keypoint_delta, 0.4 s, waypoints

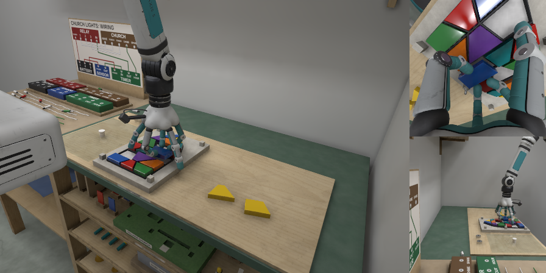R -111 382 663, 0 100 0, 54 0 84, 35, tips 0 -27 132, 95 -31 142, 16 20 133, -15 20 133, -95 -31 142. Base. Camera 438, 2 44 90, 100 -5 0

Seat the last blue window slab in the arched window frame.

R502509501505500512488501487t500503498i500500500m500497499r500496499l500500500 B500500500
